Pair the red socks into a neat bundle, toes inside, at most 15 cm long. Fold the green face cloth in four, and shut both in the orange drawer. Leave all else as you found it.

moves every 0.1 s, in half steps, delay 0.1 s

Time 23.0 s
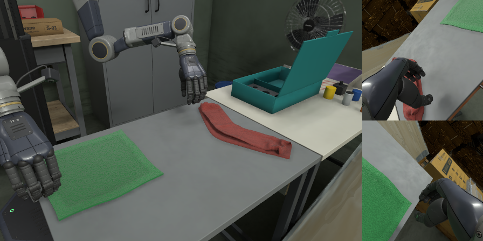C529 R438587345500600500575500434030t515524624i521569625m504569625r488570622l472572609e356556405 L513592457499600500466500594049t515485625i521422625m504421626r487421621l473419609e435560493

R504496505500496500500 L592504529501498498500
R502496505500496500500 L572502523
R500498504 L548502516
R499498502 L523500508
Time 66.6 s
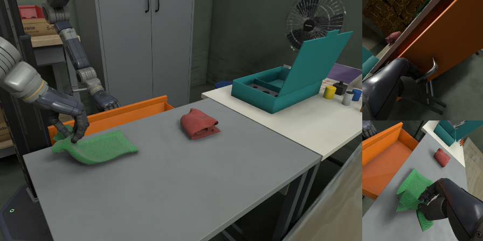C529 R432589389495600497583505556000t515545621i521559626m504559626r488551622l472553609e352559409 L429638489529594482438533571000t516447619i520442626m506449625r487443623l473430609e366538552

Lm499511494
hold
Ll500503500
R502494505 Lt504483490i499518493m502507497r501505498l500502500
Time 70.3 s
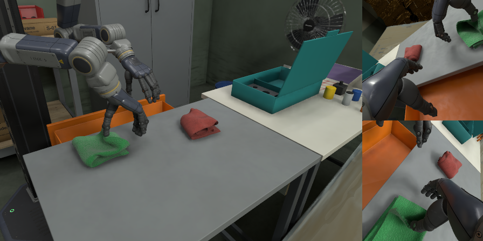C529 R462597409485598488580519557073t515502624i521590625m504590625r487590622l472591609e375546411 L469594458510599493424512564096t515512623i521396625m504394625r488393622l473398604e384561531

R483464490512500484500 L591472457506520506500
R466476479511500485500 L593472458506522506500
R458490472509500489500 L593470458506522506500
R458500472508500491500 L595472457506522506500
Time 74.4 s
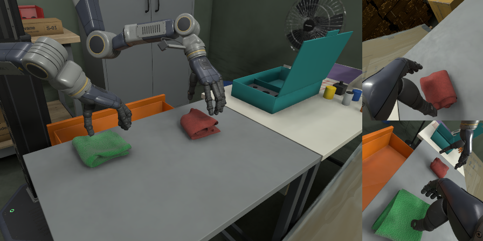C529 R452591402500600499581500558070t515505624i521589625m504590625r487590622l473591609e362555410 L518586432500600500445500584096t515512623i521396625m504394625r488393622l472398603e435554477

R473528494 L487550499497506498500
R473534494 L486560501497508498500
R480532495 L488554500
R485530498 L493546501498502499500
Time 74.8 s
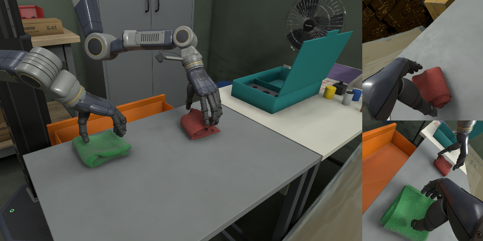C529 R448598401500600499581500559070t515505624i521589625m504590625r487590622l473591609e358557411 L516598432501600498449502586096t515512623i521396625m504394625r488393622l472397603e432557479

R491528500 L496538500
R496526500 L497534501
R497524501 L497530501
R497516501 L497516501
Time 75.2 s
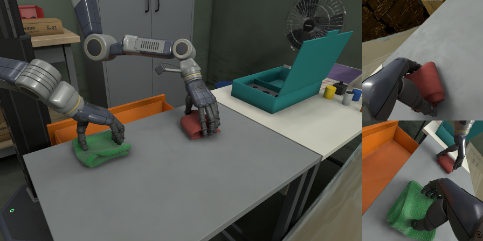C529 R447603401500600499581500558069t515505624i521589625m504590625r487590622l473591609e357558412 L516606432501600498450503586096t515512623i521396625m504394625r488393622l472397603e431558480

Rt500499500 L497504501
R496510500502500501500
Rt501498500i500501500
Rm500500501r501500500
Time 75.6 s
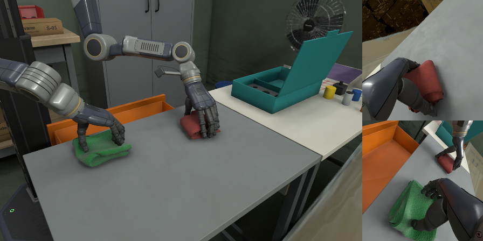C529 R447604401501600500581499559069t515505624i521589625m504589625r487590622l473591609e357558412 L515607432501600498450503586096t515512623i521396625m504394625r488393622l472397603e431558481

Rt501498501
Rt500506500i500495500m500495500r500495500l500495501 Lt500490502i500505501m500505500r500505500l500504502
Rt500505500m500495500l500495501 Li500505501
Rt500504500i500494500m500495500l500497500 Lm500505500r500505500l500505502
Rt500505500i500494500m500495500r500495500l499501499 Lt500494500m500505500r500505500l500505502
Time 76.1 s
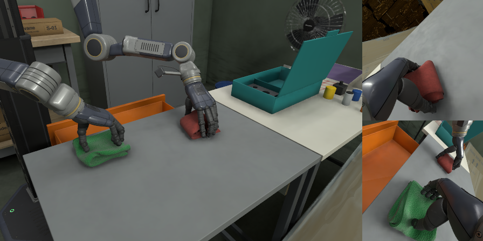C529 R447604401501600500581499559064t515507624i521585625m504585625r487586622l473583611e357558412 L515607432501600498449503586088t515505624i521404627m504399625r488398622l473404606e431558481

R496508502i500494500m500495500r500495500l499503498 Lm500505500r500505500l499505502
Ri500495500m500495500r500495500l499503498 Lt500495500i500496498m500505500r500505500l499506502
Rt501505500i500495500m500495500r500495500l499508498 Lt500494500i500492498m500505500r500505500l499505501
Rt501506500i500495500r500495500 Lt500493500m500505500r500505500l500502500
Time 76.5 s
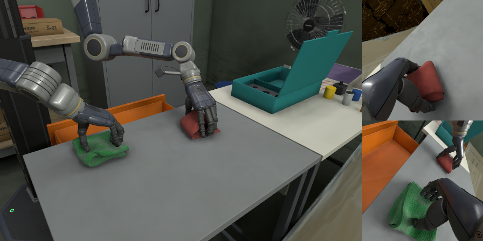C529 R447604401501600500581499558058t514508624i521581625m504581625r487581622l473582611e357558412 L515606432501600498450503586082t515502624i521404627m504404625r488404622l473413610e431558481

Ri500495500m500496500r500495500 Lm500505500r500505500
Rt501506500i500495500m500496500r500495500 Lt500493500m500505500r500505500
Rt500506500i500495500m500496500r500495500 Lt500493500m500505500r500505500l499497498
Ri500495500m500496501r500495500 Lm500505500r500505500l499497498
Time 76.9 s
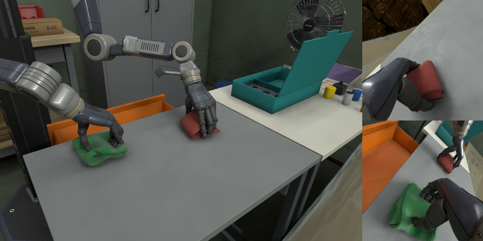C529 R447604401501600500581499558051t515511624i521577625m504576625r487576622l472590609e357558412 L515606432501600498450502586078t515496624i521397625m504410625r488410622l474417611e431558481

Rt500505500i500495500m500496501r500494500 Lt500493501m500505500r500505500l499492498
Rt501505500i500495500m500496501r500494500 Lt500493501m500505500r500505500
Ri500495500m500495500r500494500 Lm500505500r500505500
Rt501505500i500495500m500495500r500494500 Lt501496500m500505500r500505500
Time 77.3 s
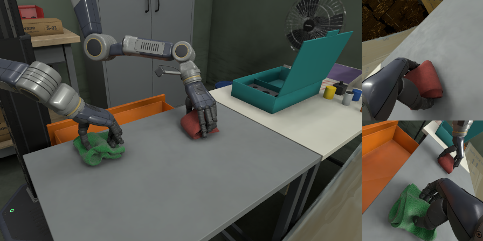C529 R447603401501600500581499558042t515514624i521572625m504571625r487569622l472590609e357558412 L515606432501600498449502586070t514492625i521397625m504417625r488417622l473410609e431558480

Rt501500500i500495500m500495500r500494500 Lm500505500r500505500
Ri500495500m500496500r500494499 Lm500505500r500505500
Ri500495500m500496500r500493499 Lt500496500m500505500r500505500
Rt500501500i500494500m500496500r500494499 Lm500505500r500505500
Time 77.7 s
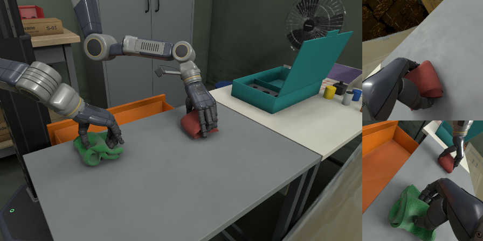C529 R447603401501600500581499558038t515513624i521567626m504565625r487563622l472590609e357558412 L516606432501600498450502586067t515491624i521397625m504422625r488423622l473409609e431558480

Ri500494499m500496500r500495500 Lm500505500r500505500
Ri500493499m500496500r500495500 Lt500496500m500505500r500505500
Rm500496500r500495500 Lt500496500m500505500r500505500
Ri500495500m500496501r500494500 Lm500506500r499505500
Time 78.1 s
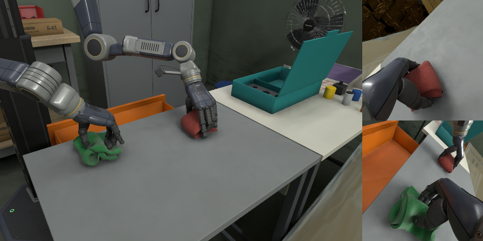C529 R447604401501600500581500558034t514513624i521562625m504561625r487558622l472590609e357558412 L516606432501600498449502586063t515490624i521397625m504427626r488429622l473409609e431558480

Ri500495500m500496501r500494500 Lt500501500m500506500r499505500
Ri500495500m500496500r500493499 Lm500506500r500505500
Ri500494500m500495500r500493499 Lm500506500r500505500
Ri500493499m500495500r500494499 Lm500506500r500506500
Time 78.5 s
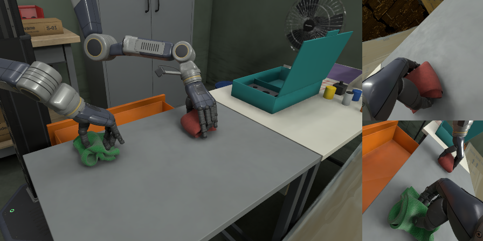C529 R447603401501600500581500558031t514512624i521558626m504556625r487552622l472590609e357558412 L516606432501600498450503586061t515491624i521397625m504434626r488435622l473409609e431558480

Ri500492499m500495500 Lm500506499r500506500
Ri500492499m500495500 Lm500507499r500506500
Ri500493499m500495500 Lm500506500r500506500
Ri500493498m500494500 Lm500505500r500506500
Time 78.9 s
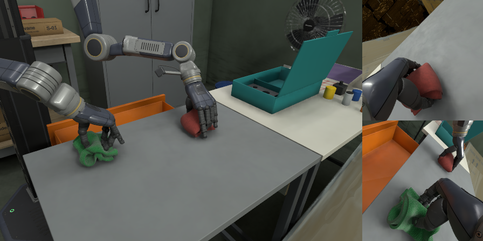C529 R448603401501600500581500558027t514510624i521552626m504552626r487548622l472590609e357558412 L516606432501600498450503586057t515491624i521397625m503441626r487442622l472409609e431558480

Rt501510500i499496499m500498499 Lm501506500r500506500
Rt502528496i498488495m500495496l501499500 Lm501506500r500506499
Rt504544489i497480490m501491494 Lt500499500m500506500r500506499
Rt505550483i497477487m501488493l501498501 Lm500506499r500506500
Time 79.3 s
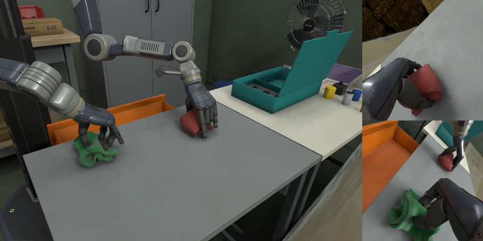C529 R447603401500600500581500558016t513517624i520546624m504549624r487548622l472589609e357558412 L516606431501600497450503586055t515492624i521397625m504447626r487449622l472409609e431558480

Rt506546483i497479488m501487495l500497501 Lm500506499r500504500
Rt506544483 Lt501487499i500505501m500503498r499487501
Rt506544482m499487494l500499500 Lt502470495i500514503m501506496r500476500l500501500
Rt506546481 Lt504455488i500524504m501511494r500480500l500502501
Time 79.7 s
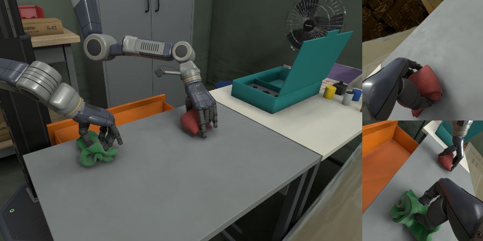C529 R447603401500600500581500558012t514520624i522547625m505548625r487549622l472586610e357558412 L515606432501600498450503586040t516482624i521403627m504451624r487440622l472409609e431558480

R495510502m500487493 Lt504459486i500524501m501514494r501492499l501503501
Rt506546481l500499500 Li500519498r500502499l501503501
Ri496477487 Li500513497m501517492r500504500l500501500
Lt499473487i500517493r500509500
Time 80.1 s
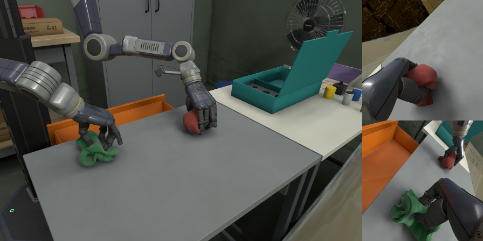C529 R447603401501600500581500558012t513521624i522548625m504548625r487549622l472586610e357558412 L515606431501600497450503586005t521458618i521426627m504449627r487434622l473413610e431558481

Lt499474488i500515495r500514500
Li500512496l500501500
R496502502 L499494502502500501500i500510497
R496482502l501499500 L502472501503500502500l501502500
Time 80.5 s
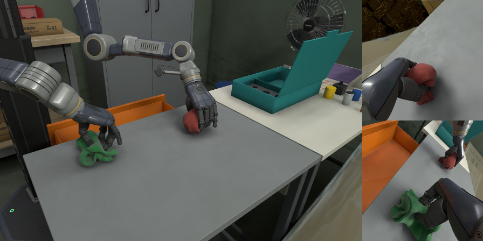C529 R447603401501600500581500558012t513521624i521548625m504548625r487549622l472585610e357558412 L515606431501600497450503586000t522453618i521428625m502449627r487446622l472413610e431558481

R496460502 L498446503
R494442506t506546481 L490428510502500501500
R491436508 L482428520l500501500
R490440510 L479436525502500501500
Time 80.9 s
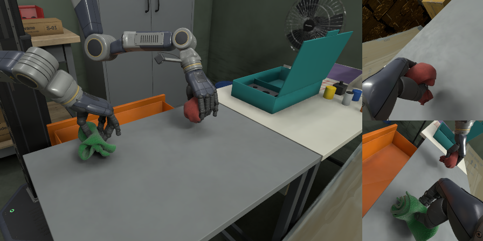C529 R446593402500600500581500558011t514522624i521548625m504548626r487549622l473584610e357558411 L514593434500600499450501586000t522452618i521428624m502449627r487447622l472415609e431558480

R491454508 L481454521l500501500
R494478506 L490476510l500501500
hold
Ll500501500
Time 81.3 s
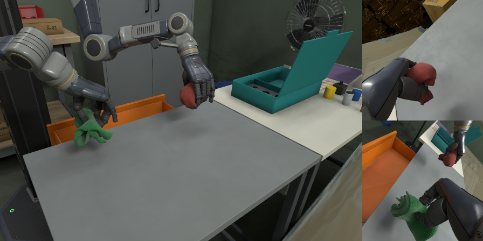C529 R445587403500600500581500558011t514522624i521548625m504548626r487549622l473584610e358557411 L512587436500600500450500587000t522452618i521428624m502449627r487447622l472416610e431558481

L499498502
R497498501 Ll500501500
hold
Ll500501500
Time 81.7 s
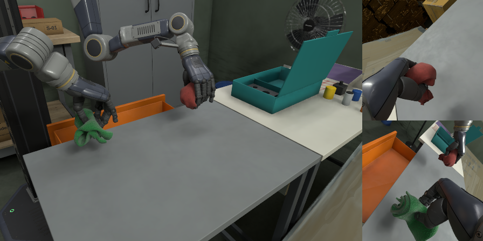C529 R445587403500600500581500558011t514522624i521548625m504548626r487549622l473584610e358557411 L512587437500600500450500587000t522452618i521428624m502449627r487447622l472418610e431558481

hold
hold
Ll501501500
hold
hold
Ll500501500
hold
hold
Ll500501500
hold
hold
Ll500501500
hold
hold
Ll500501500
hold
hold
Ll501501500
hold
hold
Ll500501500
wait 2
R491500525 L475502520500502500500l500501500
R483504550 L453504542
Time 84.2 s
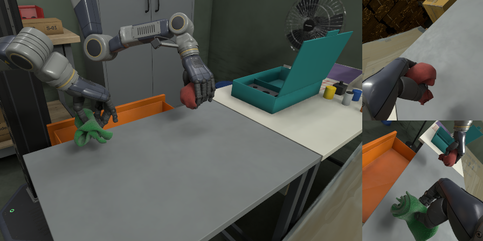C529 R445587403500600500581500558011t514522624i521548625m504548626r487549622l473584610e357558412 L511587437500600500450500587000t522452618i521428624m502449627r487448622l472423610e430559482

R477506572 L434506559500504500500l500501500
R474506586500498500500 L422506569500506500500l500501500
R474508591 L418510571500506500500
R474510591 L420510572500506500500l500501500
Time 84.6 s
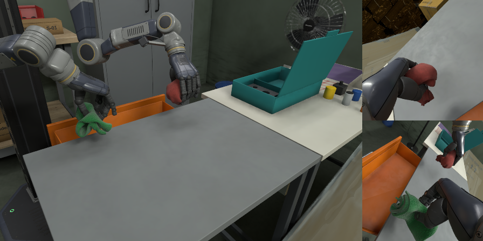C529 R441588420500600500581500559011t514522624i521548625m504548626r487549622l473584610e350563419 L497588450500600500453500588000t523452618i521428624m502449627r487448622l472424610e416566492

R475514589500498500500 L420510572500506500500
R476520587 L420512572502506501500l500501500
R477538577 L424524569502506501500l500502500
R479558562 L430540564499506502500
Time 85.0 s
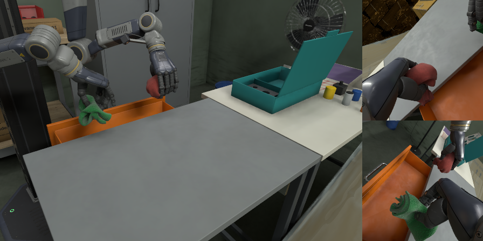C529 R435592439500600500580500560011t514522624i521548625m504548626r487549622l473584610e343566425 L480591465501600500457500590000t523452618i521428624m502449627r487448622l472425610e399568506

R485578542 L448566547
R491588525 L469588531l501502500
R493588512 L484598516502500501500
R496582507 L491596508
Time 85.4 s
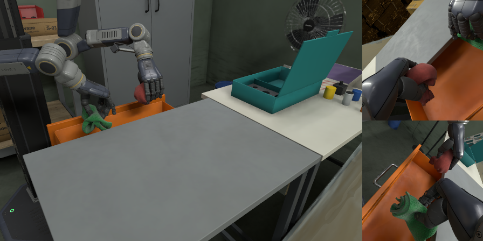C529 R433610447500600500580500560011t514522624i521548625m504548626r487549622l473584610e337567428 L470607474500600500459500591000t523451618i521428624m502449627r487448622l472427610e388565515

R497578505 L495592504l500502500
R496574502 L495586504
R497564501 L497574501
R498554499 L497562501l500502499
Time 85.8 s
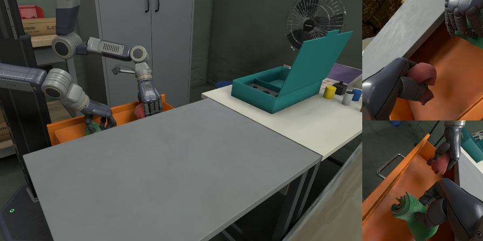C529 R432627448500600500580500560011t514522624i521548625m504548626r487549622l473584610e337567428 L469627475499600500459500591000t523451618i521427624m502450627r487448621l472429610e388565515

R498544499 L499552502
R497540501 L499544502l500502500
R497536501 L498540499l500502500
R497532501 L498536499
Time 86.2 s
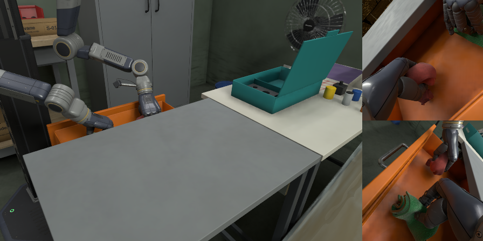C529 R432637448500600500580500560011t514522624i521548625m504548626r487549622l473584610e339567427 L469638475500600500459500591000t523451618i521427624m502450627r487448621l472431609e390566513

R498518499 L497522501l501502500
Ll501502500
R496504500
Ll500502500
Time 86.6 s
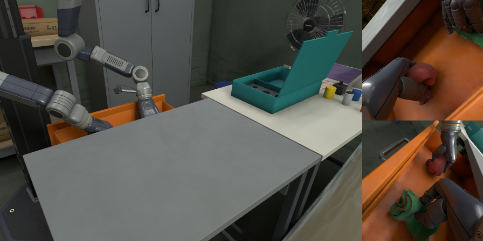C529 R433640448500600500580500560011t514522624i521548625m504548626r487549622l473584610e340566427 L469642475500600500459500591000t523451618i521427624m502450627r487448621l472434609e390566513

Rt506544482i496477487m501487493 Lt497481489i500512498m503515491l500501500
R496502500t504531491i499492496m500501499r499510502l500503499 L500496500t495496500i500502502m502500498r499488503l499493501
R496500500t502500501i500524504m499528503r497530503l500508498 Lt493526509i500483503m500469502r498467504l498478500
R496500502t501478501i500539502m499546501r500541501l500510497 L500494500t492554507i500471500m501452499r499452500l500468495
R496498502t501470500i500541499m500539499r501535498 Lt494556502i500473498m501457498r501462497l500477495
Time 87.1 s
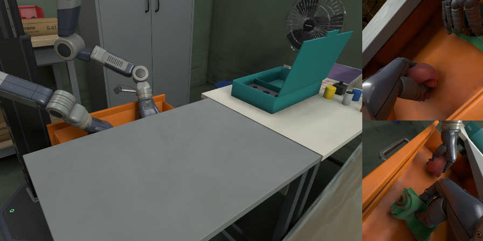C529 R433639447500600500580500560036t515520625i522570629m503572628r485575625l472592608e340566427 L469642475500600500459500591044t517475627i521410628m503422629r485417626l470413609e390566513

R496496502t500470497i497532494m501528495r502516498 L497496501t497542494i500483496l502487495
Rt500480496i497523493m501519494r502506498 L497494501t499516496i500496499m501489497r502492498
R498496499t500488496i498511496m501509497r501505498 L497494501t500503499r501497499
R498490499t500501500i501498501m500499501 L497492501m500497499
